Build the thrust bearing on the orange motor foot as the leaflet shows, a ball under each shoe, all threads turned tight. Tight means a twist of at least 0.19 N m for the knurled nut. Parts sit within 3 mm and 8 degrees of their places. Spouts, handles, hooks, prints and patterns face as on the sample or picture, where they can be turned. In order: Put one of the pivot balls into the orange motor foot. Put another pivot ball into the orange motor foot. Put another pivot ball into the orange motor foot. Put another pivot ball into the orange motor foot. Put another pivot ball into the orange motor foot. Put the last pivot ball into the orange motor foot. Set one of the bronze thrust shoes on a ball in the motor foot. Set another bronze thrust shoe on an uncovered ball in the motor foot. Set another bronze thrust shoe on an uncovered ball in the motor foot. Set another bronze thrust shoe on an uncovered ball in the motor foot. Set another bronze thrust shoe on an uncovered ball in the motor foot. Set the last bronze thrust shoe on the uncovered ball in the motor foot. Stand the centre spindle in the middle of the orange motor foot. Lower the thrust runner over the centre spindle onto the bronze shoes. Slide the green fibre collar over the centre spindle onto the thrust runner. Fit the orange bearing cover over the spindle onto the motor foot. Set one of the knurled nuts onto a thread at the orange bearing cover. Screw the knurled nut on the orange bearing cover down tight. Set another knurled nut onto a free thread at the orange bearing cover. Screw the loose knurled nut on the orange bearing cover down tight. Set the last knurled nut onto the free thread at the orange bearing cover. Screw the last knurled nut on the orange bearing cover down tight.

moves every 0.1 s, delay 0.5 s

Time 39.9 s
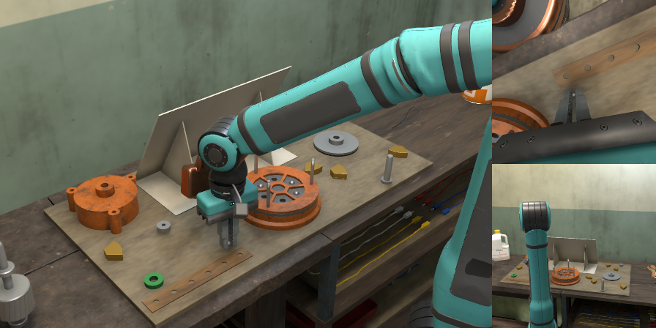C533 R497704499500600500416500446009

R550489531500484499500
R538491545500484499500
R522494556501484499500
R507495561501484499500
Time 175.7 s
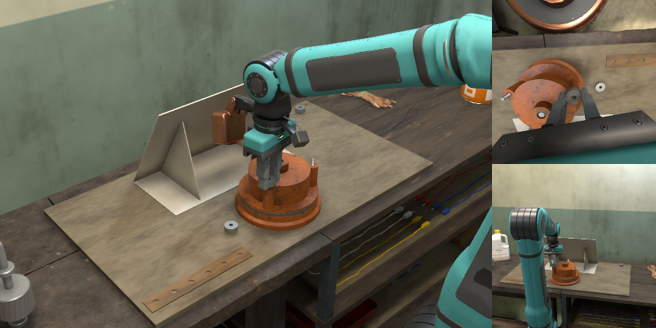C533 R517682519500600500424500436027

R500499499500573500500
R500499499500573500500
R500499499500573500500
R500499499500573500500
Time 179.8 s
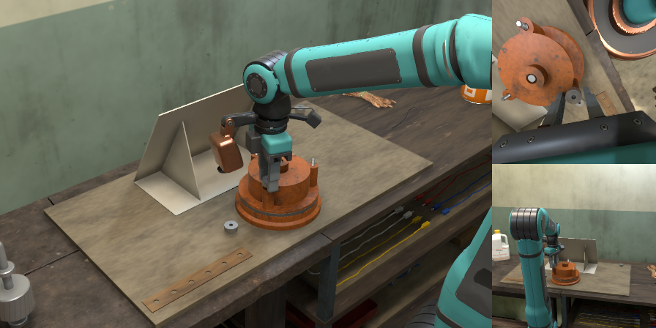C533 R517682519500600500553500415035

R501499499500432499500
R500499500500436500500
R500499500500454500500
R501499500500475500500
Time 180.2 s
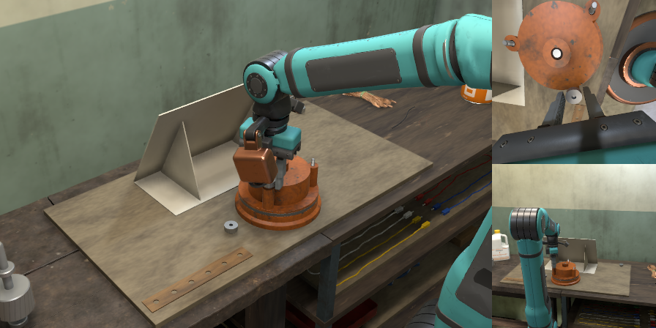C533 R517682519500600500597500477035

R501499499
hold
R500499499500500500500
hold
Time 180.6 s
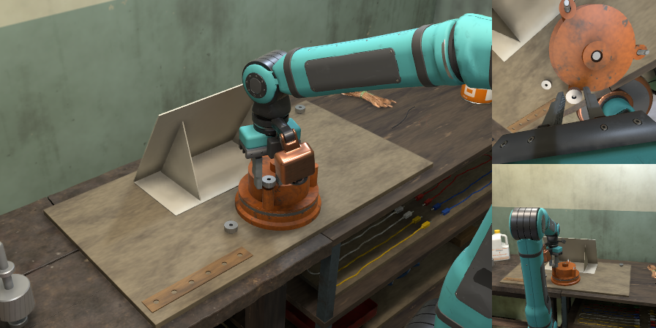C533 R517682519500600500586500551035

R500499500500512500484
R501499500500532500500
R500499499500552500500
R500499499500564500500
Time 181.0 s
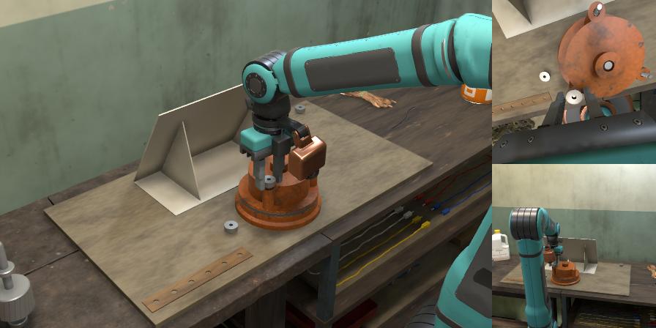C533 R517682519500600500578500562035

R500499499500567500500
R500499499500568500490
R500499499500568500500
R500499499500568500500
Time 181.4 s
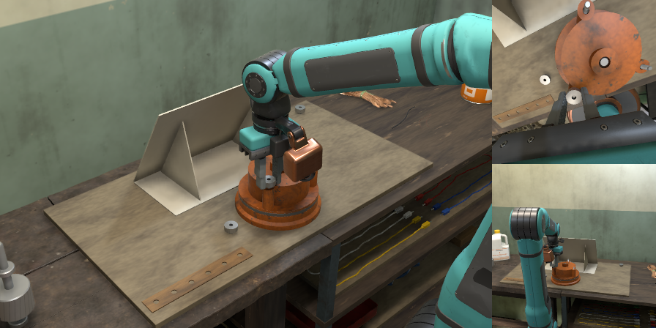C533 R517682519500600499592500539027

R500499499500568500500
R500499499500568500500
R500499499500568500500
R500499499500568500500
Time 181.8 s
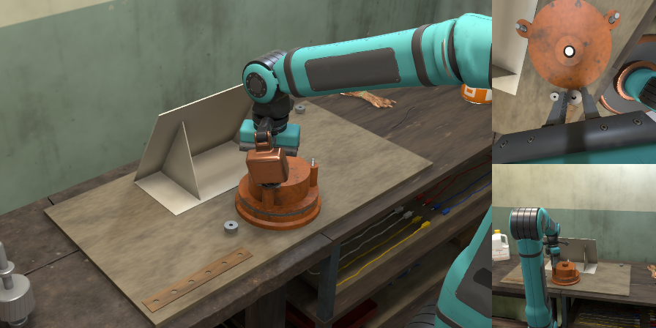C533 R517682519500600499593500463027

R500499499500568500500
R500499499500568500500
R499499499500568500500
R499499499500568500500
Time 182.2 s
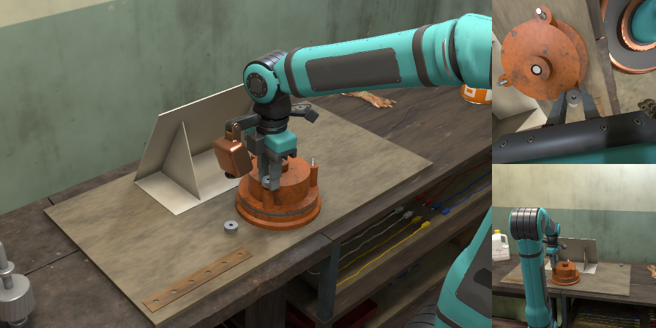C533 R517682519500600500540500408027

R500499499500568500500
R500499500500568500500
R500499500500568500500
R500499500500568500500
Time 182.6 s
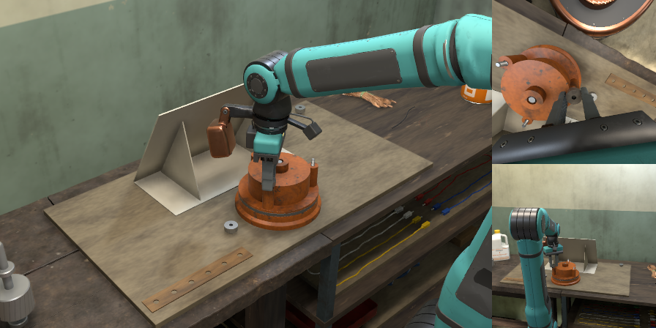C533 R517682519500600500464500407027

R500499500500568500500
R500499500500568500500
R500499500500568500500
R500499500500568500500
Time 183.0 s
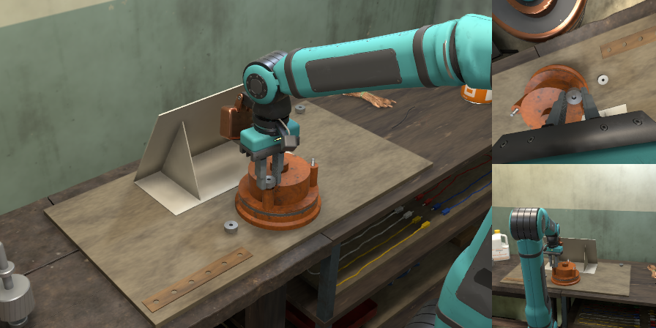C533 R517682519500600501409500459027

R500499500500568500500
R500499500500568500500
R500499499500568500500
R500499499500568500500
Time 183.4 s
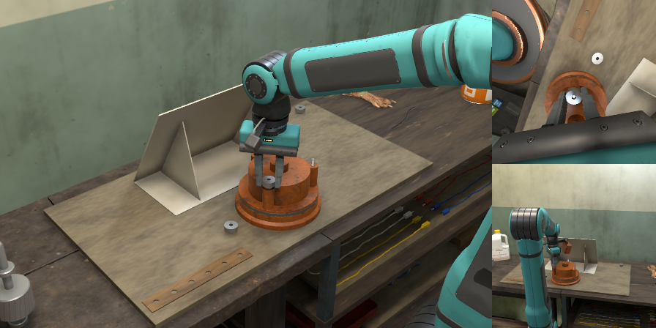C533 R517682519500600500406500535027

R500499499500568500500
R500499499500568500500
R500499499500557500500
R500499499500536500500
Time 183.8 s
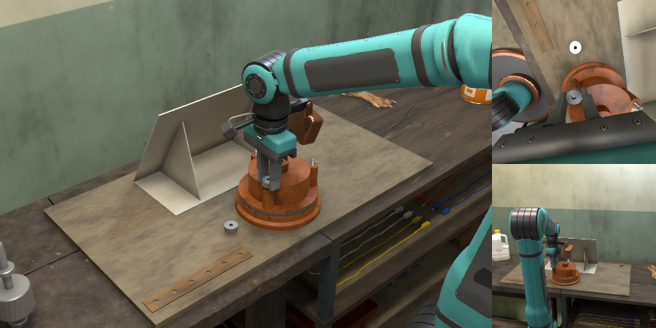C533 R517682519501600500458500591027

hold
hold
hold
hold
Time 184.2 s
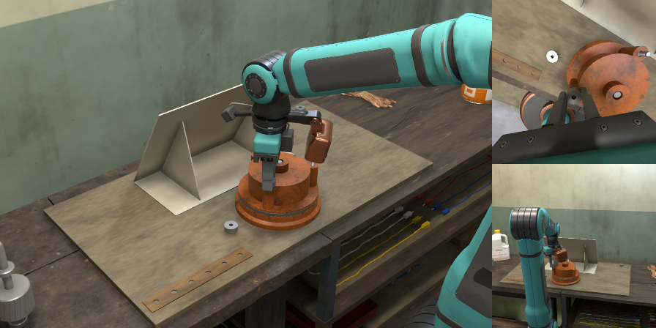C533 R517682519500600500532500595027

R500499499501476500510
R500499500501453500509
R501499500500434500500
R501499500500428500500
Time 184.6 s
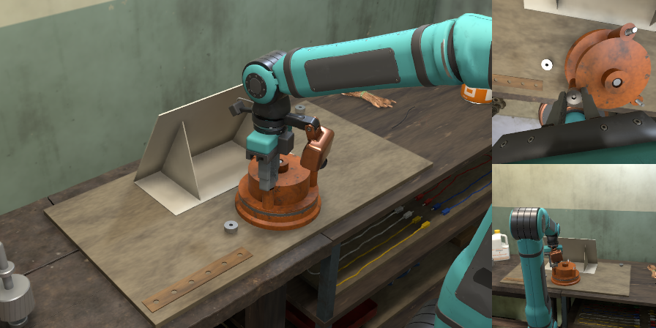C533 R517682519500600499546500589027

R501499500500427500500
R500499499500427500500
R500499499500427500500
R500499499500427500500
R501499499500427501500
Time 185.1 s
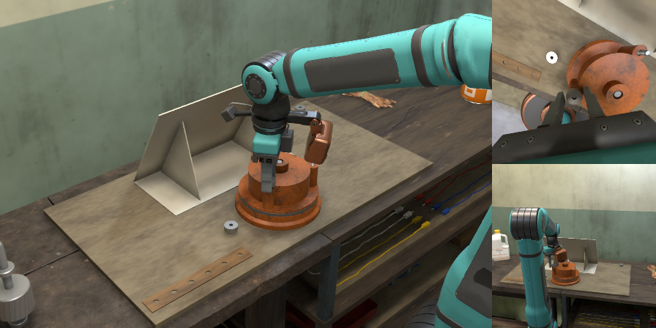C533 R517682519500600500497500600036

R501499500500427501500
R501499500500428501500
R500499500501428500500
R500499499501427500500
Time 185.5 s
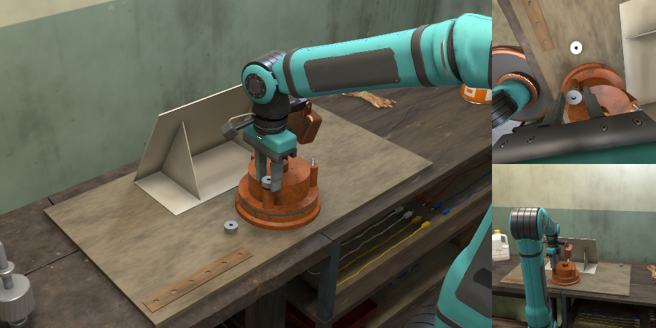C533 R517682519501600500424501565036

R500499499500427500500
R501499499500427500500
R501499499499427500500
R501499499500427501500
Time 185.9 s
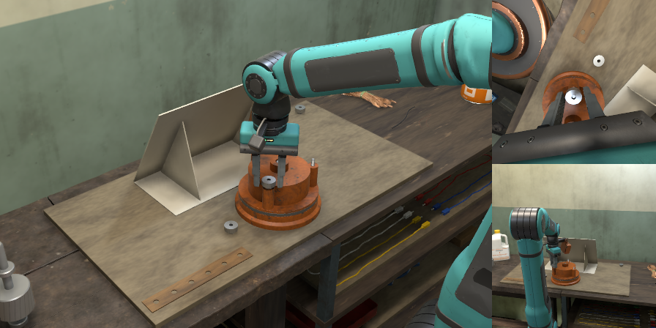C533 R517682519500600500401500487036

R501499499499427501500
R501499500500427501500
R501499500500427500500
R500499499500427500500
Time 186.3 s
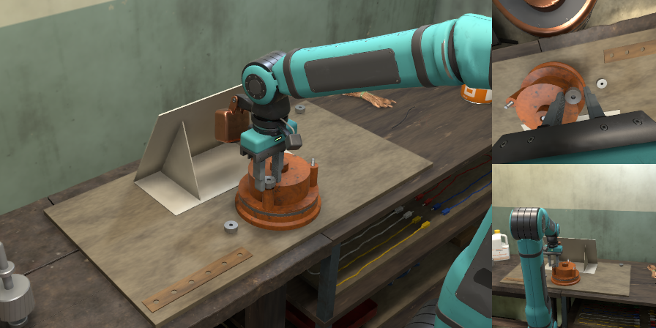C533 R517682519500600500443500418036

R500499499500428500500
R500499499500428500500
R501499500500427500500
R501499500500427499500
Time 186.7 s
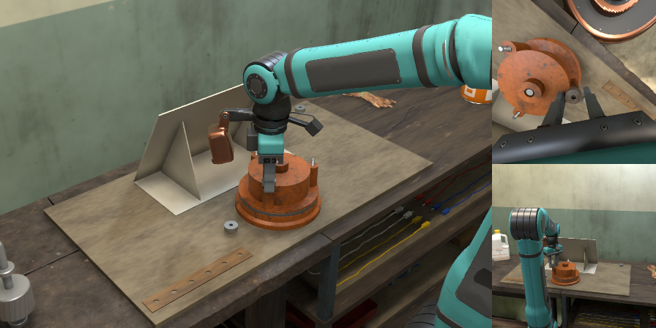C533 R517682519499600500523500403036

R501499500500427499500
R501499499500427500500
R501499499500431500500
R501499499500450500500
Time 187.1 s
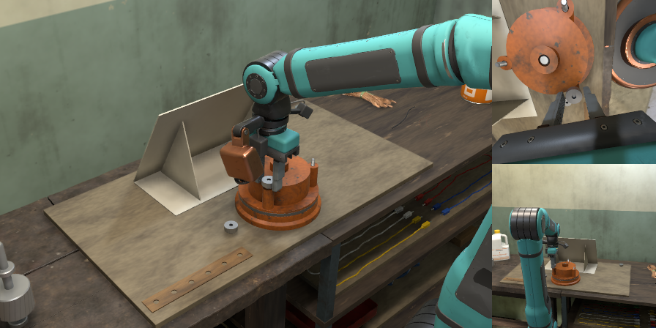C533 R517682519499600500587500452036

hold
hold
hold
R501499500500500500500
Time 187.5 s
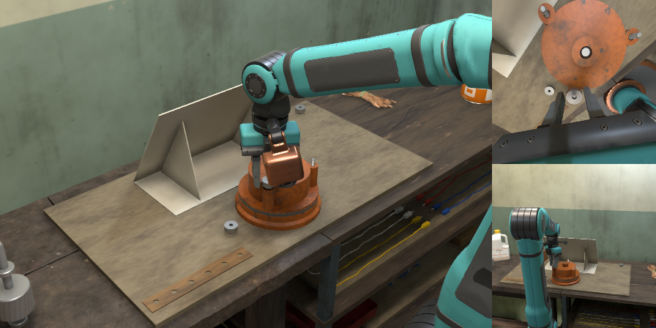C533 R517682519500600499594500533036

hold
hold
hold
R500499499500523500483
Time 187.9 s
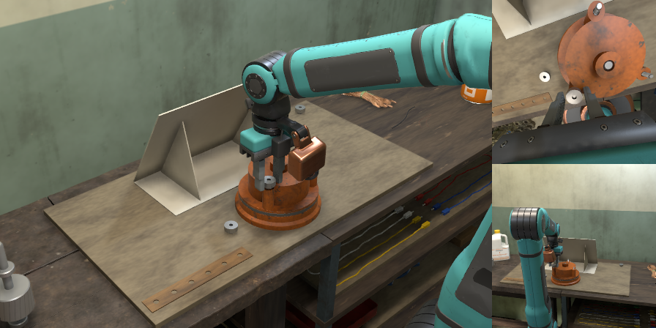C533 R517682519501600500578500562036

R500499499500547500500
R500499499500566500500
R500499499500572500500
R500499499500573500500
R500499499500573500500
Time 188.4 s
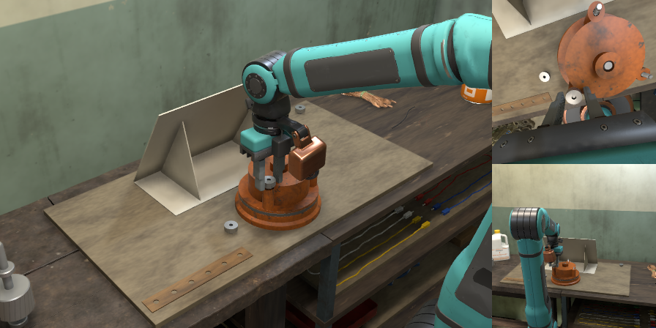C533 R517682519501600500579500562034

R500499499500573500500
R500499499500573500500
R500499499500573500500
R500499499500573500500
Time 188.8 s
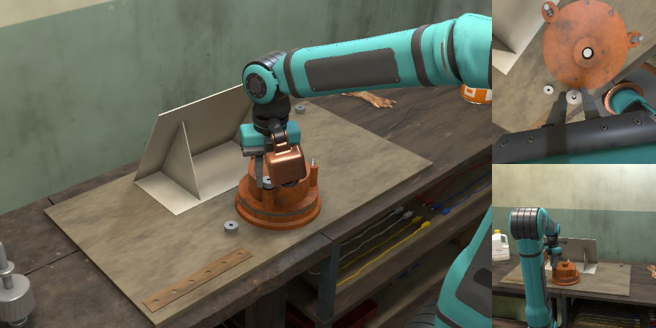C533 R517682519500600499600500496027

R500499499500572500500
R500499499500572500500
R500499499500573500500
R500499499500573500500
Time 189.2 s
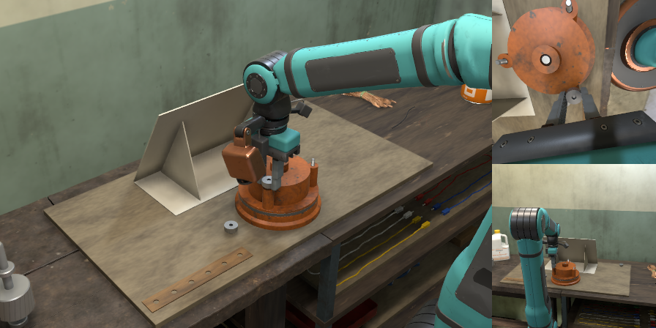C533 R517682519500600499564500423027

R500499499500573500500
R500499499500573500500
R500499499500573500500
R500499499500573500500
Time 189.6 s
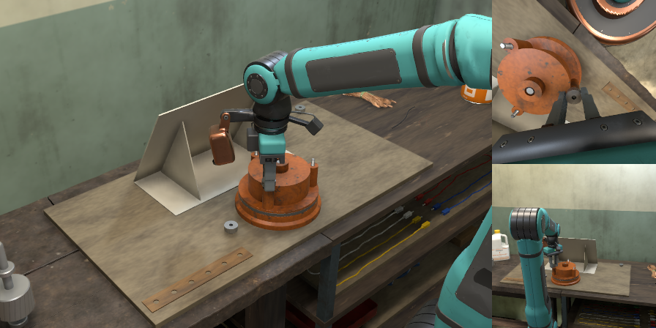C533 R517682519499600500486500401027

R500499500500573500500
R500499500500573500500
R500499500500573500500
R500499499500573500500
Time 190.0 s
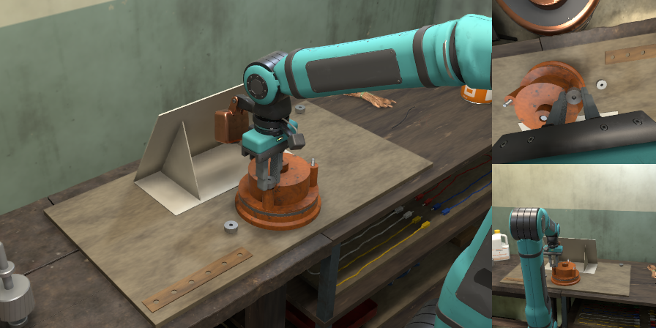C533 R517682519500600500417500444027

R500499499500573500500
R500499499500573500500
R500499499500573500500
R500499499500573500500
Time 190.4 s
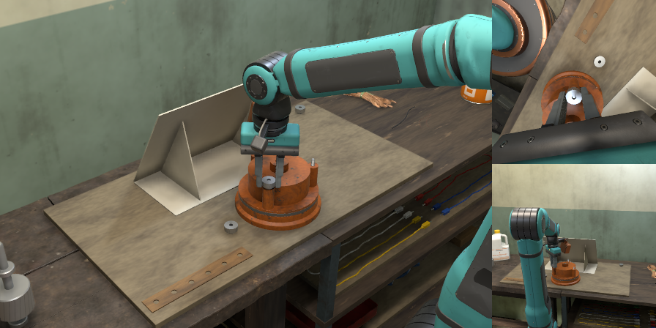C533 R517682519500600501403500524027

R500499499500573500500
R500499499500569500500
R500499499500549500500
R500499499500527500500
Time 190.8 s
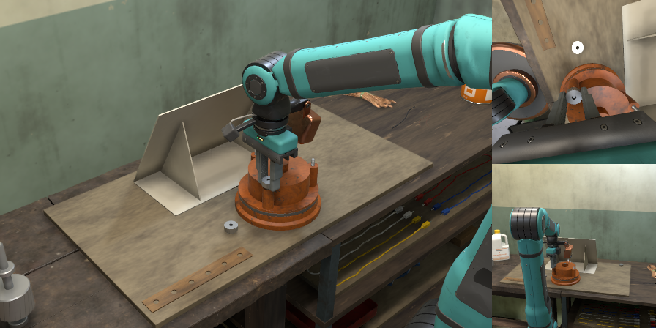C533 R517682519501600500453500588027

hold
hold
hold
hold
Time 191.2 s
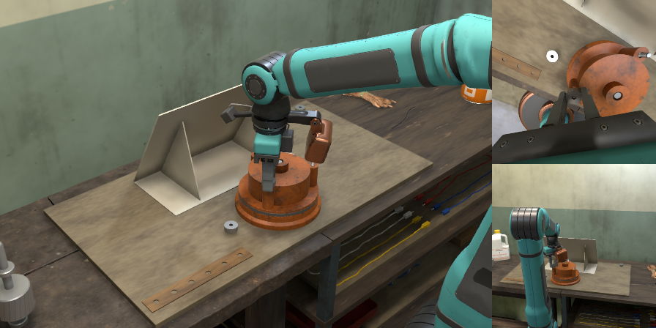C533 R517682519501600500532500595027

R500499499500478500510
R500499500500456500509
R501499500500438500500
R501499500500433500500
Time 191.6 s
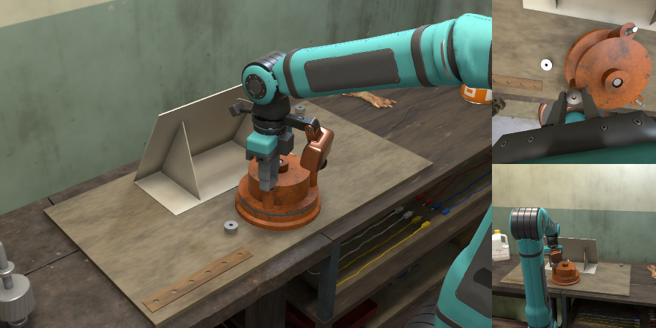C533 R517682519501600500546500589027

R501499499500432500500
R500499499500432500500
R500499500500431500500
R500499500500432501500
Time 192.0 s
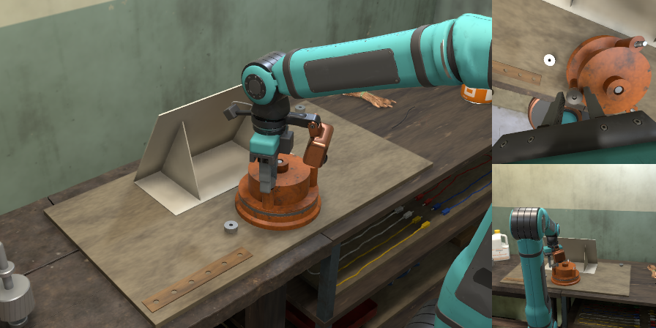C533 R517682519501600500510500599036

R501499500500432501500
R501499499500432501500
R501499499500432500500
R500499499500432500500
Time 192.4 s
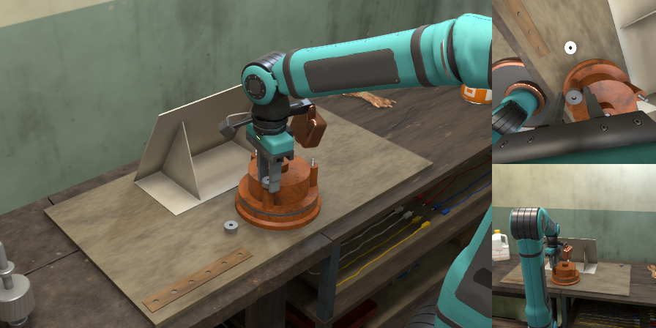C533 R517683519501600500437500578036

R500499499500432500500
R500499499500435501500
R501499499500453501500
R501499500
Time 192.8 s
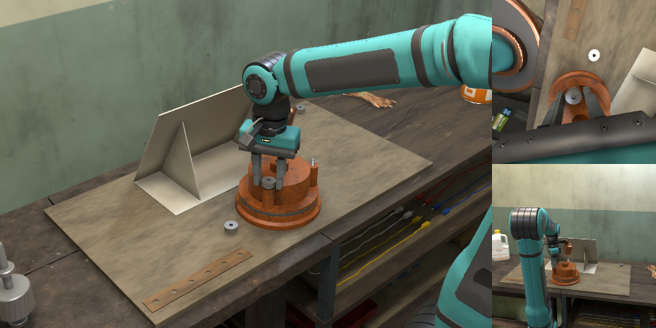C533 R517683519500600500401500511036

hold
hold
hold
R500499499500522500483
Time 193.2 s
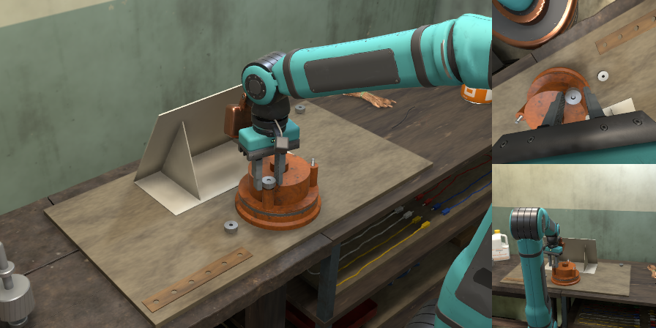C533 R517683519500600500419500442036

R501499499500543500500
R500499499500562500500
R500499499500567500500
R500499499500569500500
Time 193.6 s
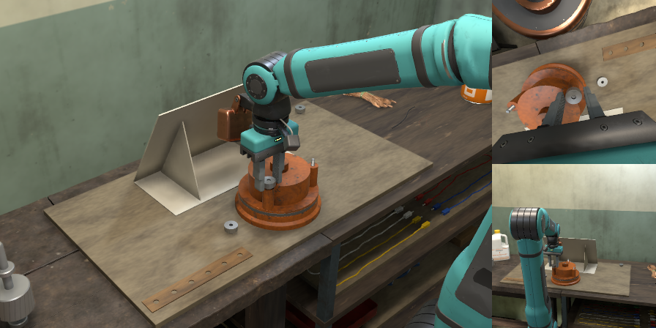C533 R517683519500600500423500436036

R500499499500569500500
R500499499500569500500
R500499499500568500500
R500499499500561500500
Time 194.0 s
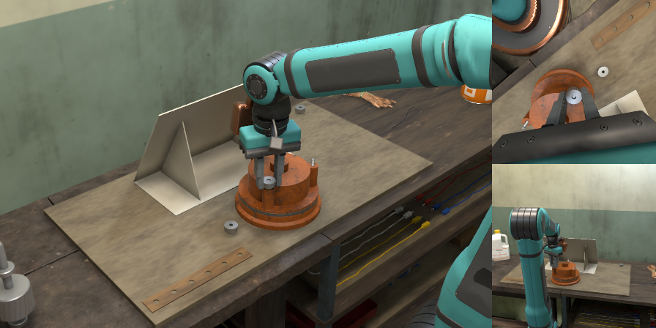C533 R517683519500600500401500487027

R500499499500552500500
R500499499500540500500
R500499499500532500500
R500499499500524500500
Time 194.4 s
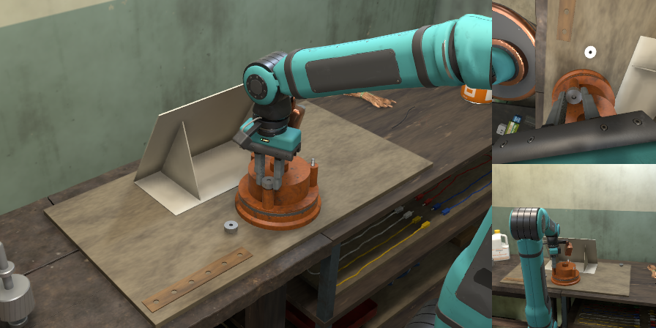C533 R517683519500600500420500560027

R500499499500519500500
R500499499500514500500
R500499500500510500500
R501499500
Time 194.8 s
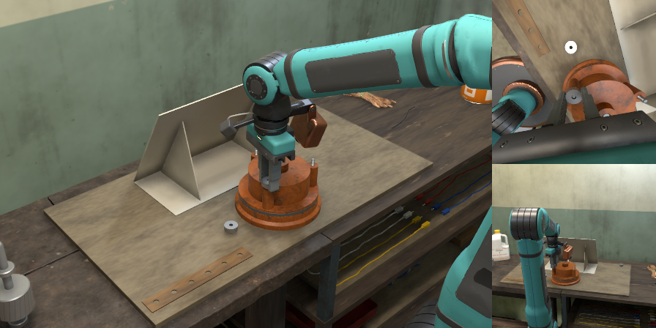C533 R517683519500600500458500591027

hold
hold
R501499500500502500512
hold
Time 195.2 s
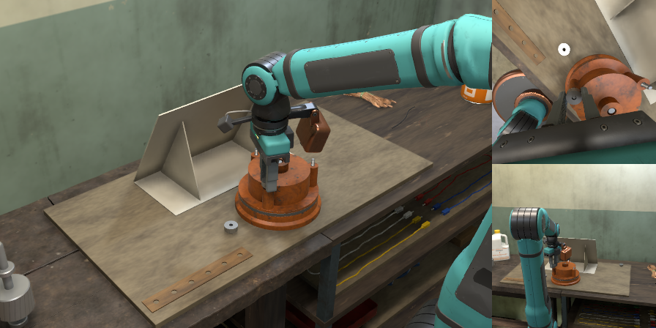C533 R517683519500600500473500596027

hold
hold
hold
hold
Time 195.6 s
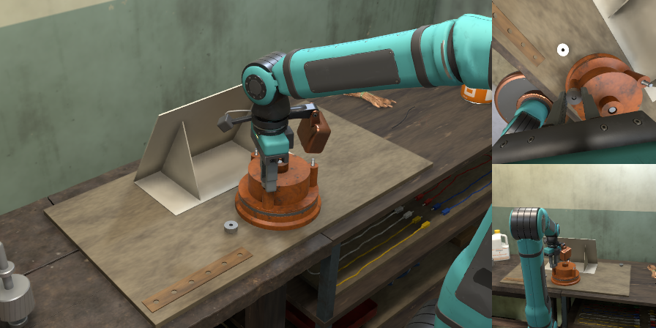C533 R517683519500600500475500597038

R500491499
R499484498500498500500
R495485497500491500500
R490492496500484500500
R487500495500479500500
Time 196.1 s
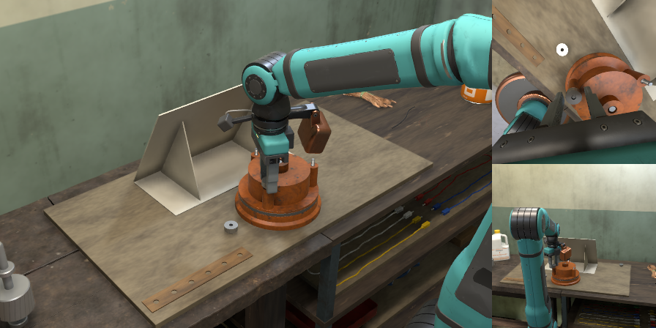C533 R517683519500600500476500597039

R485503494500477500500
R486505494500477500500
R486505494500477500500
R486506494500477501500
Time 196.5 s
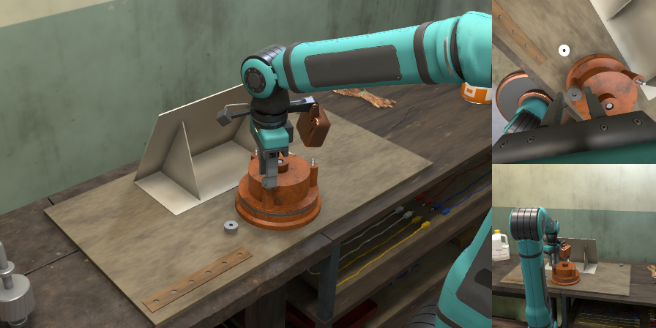C533 R515679518501600500469500595039

R486506494500477501500
R487507494500477501500
R487508495500477500500
R488509495500477500500
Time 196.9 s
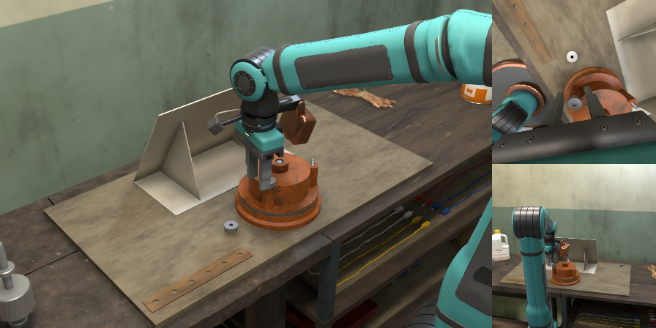C533 R510680517501600500445500584039

R488509495500477500500
R489509495500477500500
R489510495500477500500
R490512496500477500500
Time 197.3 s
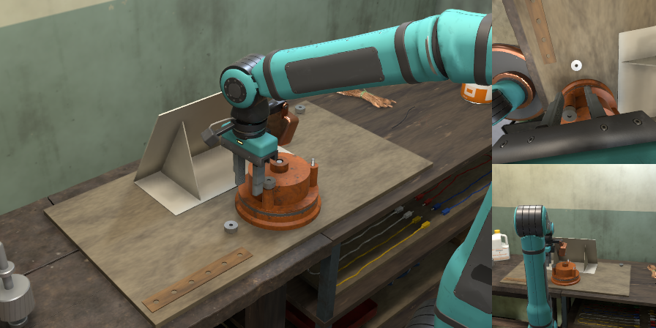C533 R506683515500600500425500566039

R491513496500477500500
R493513497500477501500
R494513497500477501500
R496514498500478501500
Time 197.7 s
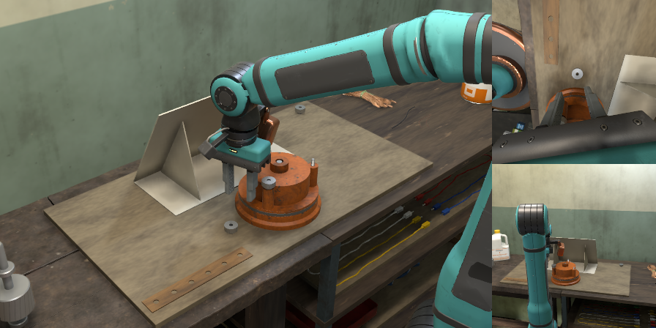C533 R502686513501600500410500544039

R497514498500479500500
R499512499500482500500
R500509499500487500500
R500504499500492500500
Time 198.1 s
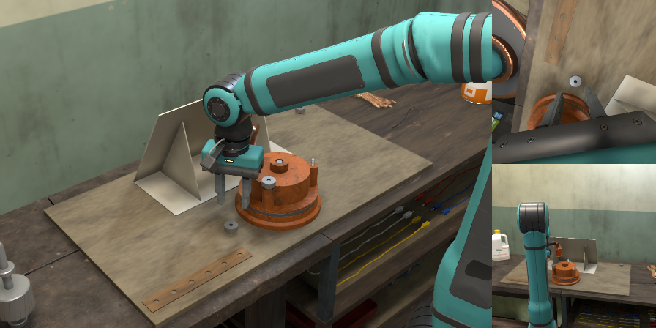C533 R499691512500600501402500519039

hold
hold
R501499500
hold
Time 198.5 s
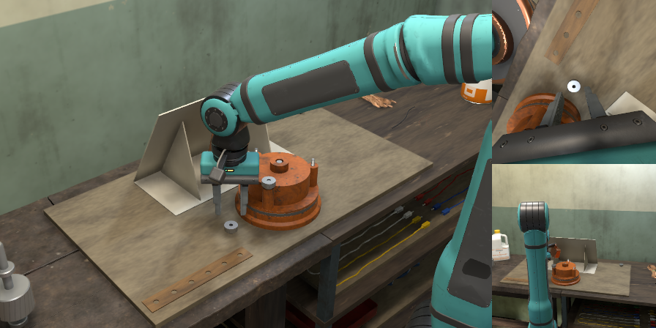C533 R498696512500600500400500497039

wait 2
R501506499
R501514499
R501521499
R501523499
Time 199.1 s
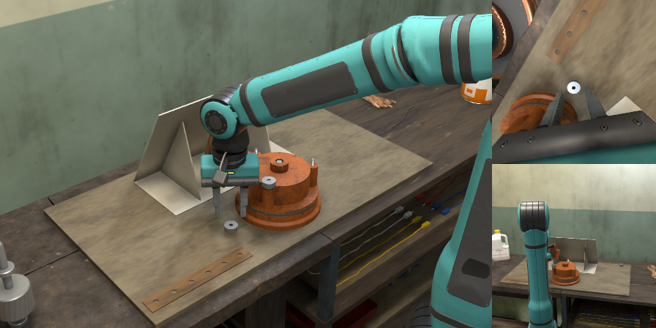C533 R498696512500600500400500494039

R501520499
R501514500500500501500
hold
R501502500
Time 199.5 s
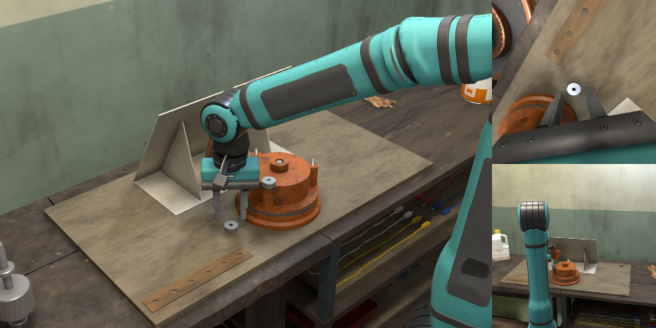C533 R498700512500600500400500494039

hold
hold
R501499499500500500461
hold
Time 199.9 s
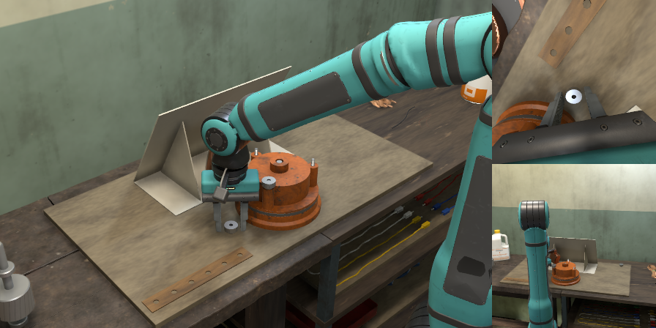C533 R498706512500600500400500494039

hold
hold
R500493500500499500500
R500482500500498500500
R501466500500493500500
